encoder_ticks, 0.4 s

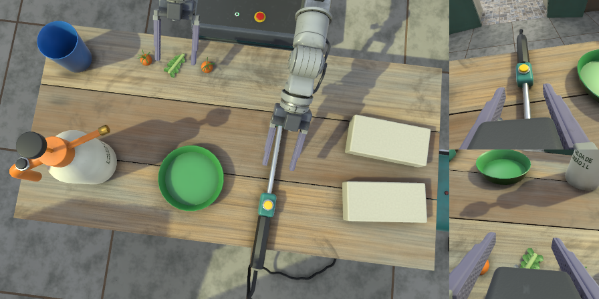R joints 0 4 4 0 -38 0, 645 -174 83, 78 -1 -62, -1 -100 0, 80. L joints -4 103 130 0 -33 0, 881 111 102, 84 -6 -54, -7 -100 0, 53. Torso joints 462. Camera 980 -10 923, -14 -1 -99, -12 99 0
2052,4,4,2047,1610,2048,80,2002,103,130,2053,1673,2045,53,462

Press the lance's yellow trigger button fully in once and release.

2052,4,4,2048,1610,2048,80,2002,95,123,2050,1677,2046,80,462
